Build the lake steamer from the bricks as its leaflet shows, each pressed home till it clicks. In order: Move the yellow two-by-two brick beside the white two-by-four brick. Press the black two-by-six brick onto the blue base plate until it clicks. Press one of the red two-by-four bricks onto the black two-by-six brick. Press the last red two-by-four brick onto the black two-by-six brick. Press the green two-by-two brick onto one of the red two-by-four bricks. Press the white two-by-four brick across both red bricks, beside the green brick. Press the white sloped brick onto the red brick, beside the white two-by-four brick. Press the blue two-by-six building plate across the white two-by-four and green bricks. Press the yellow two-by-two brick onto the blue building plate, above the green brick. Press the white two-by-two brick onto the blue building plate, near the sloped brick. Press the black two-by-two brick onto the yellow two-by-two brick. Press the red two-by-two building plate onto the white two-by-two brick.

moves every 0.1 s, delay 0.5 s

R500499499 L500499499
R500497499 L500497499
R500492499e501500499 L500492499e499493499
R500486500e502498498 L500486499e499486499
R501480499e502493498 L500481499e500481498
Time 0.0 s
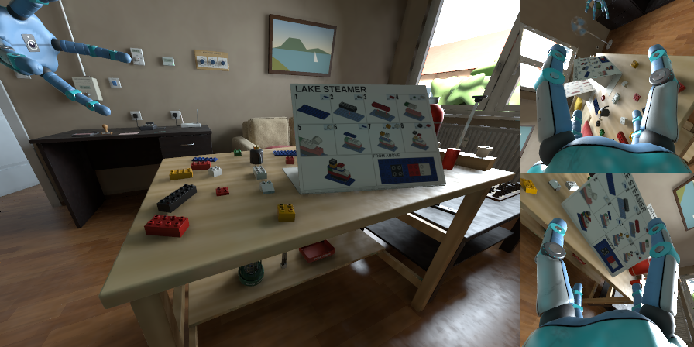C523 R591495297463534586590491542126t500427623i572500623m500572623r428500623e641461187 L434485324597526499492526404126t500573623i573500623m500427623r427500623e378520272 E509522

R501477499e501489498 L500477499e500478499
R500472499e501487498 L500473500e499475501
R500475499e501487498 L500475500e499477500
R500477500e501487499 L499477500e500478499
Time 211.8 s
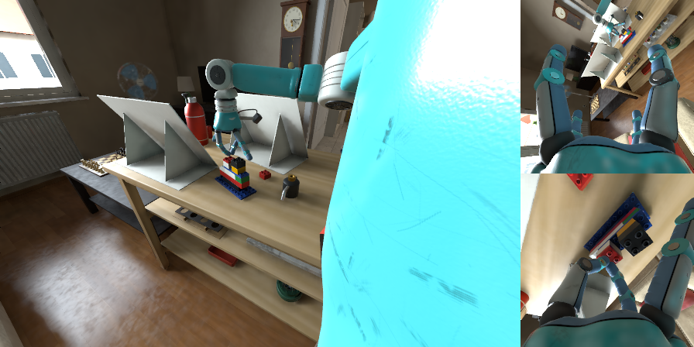C531 R473551378499600501427500432000t500495623i599500606m500506622r402500606e543503356 L385483204536526590587526458126t500573623i573500623m500427623r427500623e414515130 E440530

R501474497501500501500t500493489m500511492
R502462493504500505500t500484490m500519492
R503455487508500508500t500477495m500525497
R505451483510500509500t500480499m500518497
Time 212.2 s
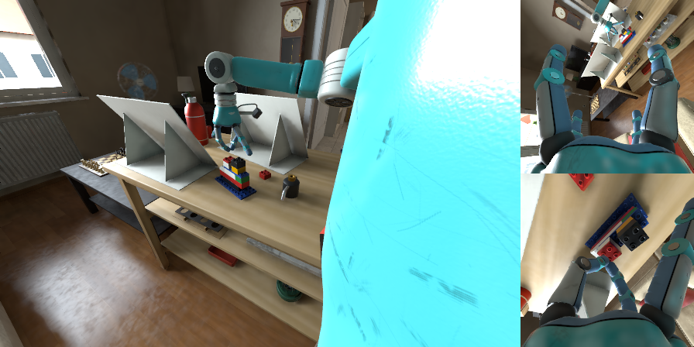C531 R473550378499600501427500432000t500494623i599500606m500506622r402500606e543503356 L385483204536526590587526458126t500573623i573500623m500427623r427500623e414515130 E440530

R505450480510500509500t500490498e521475505
R505451478510500509500t500496499e519473504
R505451478510500510500
R506451478510500510500t500499501e515472502
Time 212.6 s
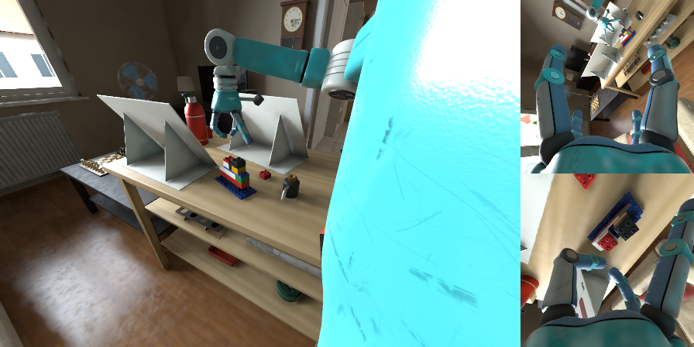C531 R473537376495600505427499432017t500485613i597500608m500516614r403500608e545499357 L385483204536526590587526458126t500573623i573500623m500427623r427500623e414515130 E440530

R506452479510500509500t500499500e513466502
R505453479510500509500e510470501
R505457481509500509500
R504465485507500507500e505478499 Le500500500
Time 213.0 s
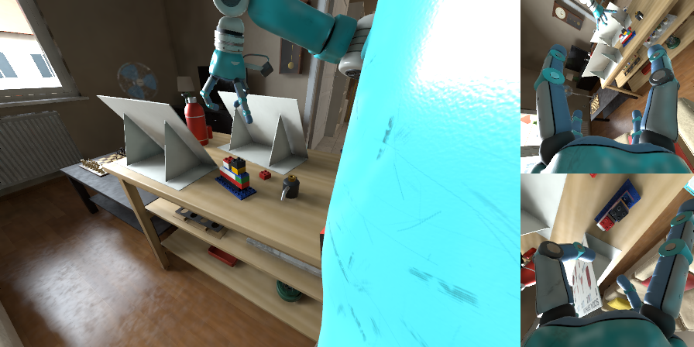C531 R475516368480596521427500432045t500471611i597500608m500530611r404500608e554489359 L385483204536526590587526458126t500573623i573500623m500427623r427500623e414515130 E440530

R503474489505500505500e507476498
R502486494e505484498
R501495498
R500499500500499500500
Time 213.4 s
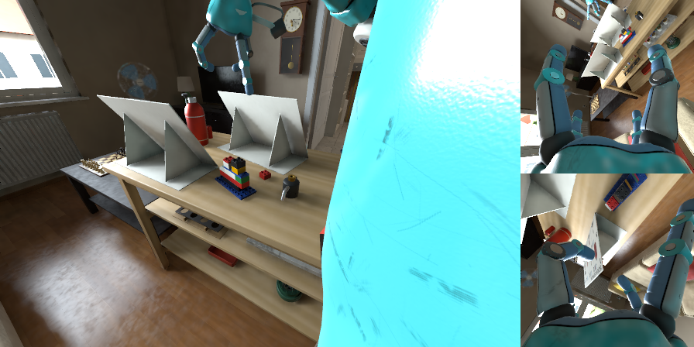C531 R477496359467587536427500432047t500470611i597500608m500530611r404500608e559476360 L385483204536526590587526458126t500573623i573500623m500427623r427500623e414515130 E440530

hold
hold
hold
hold
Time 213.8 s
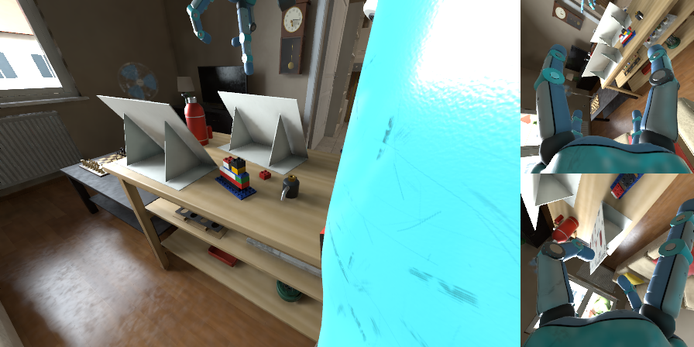C531 R478487355462583541426500432047t500469611i597500608m500530611r404500608e562467360 L385483204536526590587526458126t500573623i573500623m500427623r427500623e414515130 E440530

hold
hold
hold
hold
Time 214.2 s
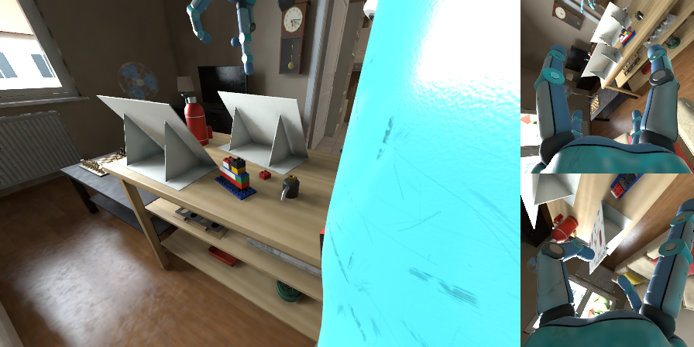C531 R478487355461583541427500432047t500469611i597500608m500530611r404500608e562467359 L385483204536526590587526458126t500573623i573500623m500427623r427500623e414515130 E440530

hold
hold
hold
hold
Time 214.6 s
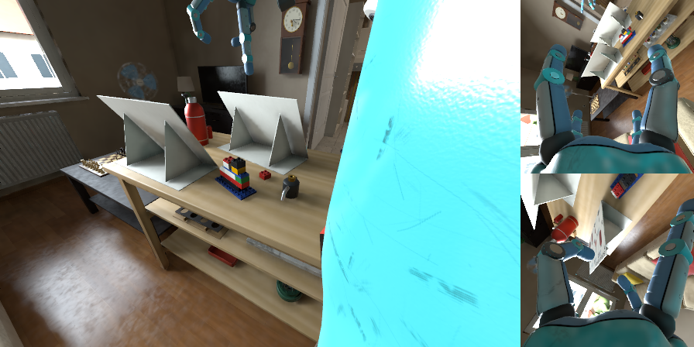C531 R478487355461583541427500432047t500469611i597500608m500530611r404500608e562467359 L385483204536526590587526458126t500573623i573500623m500427623r427500623e414515130 E440530

hold
hold
hold
hold
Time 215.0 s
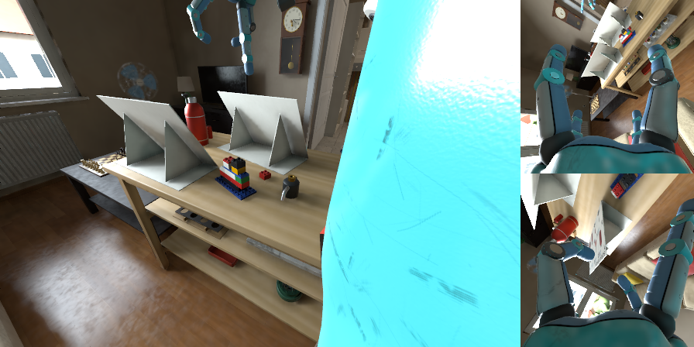C531 R478487355461583541427500432047t500469611i597500608m500530611r404500608e562467359 L385483204536526590587526458126t500573623i573500623m500427623r427500623e414515130 E440530

done
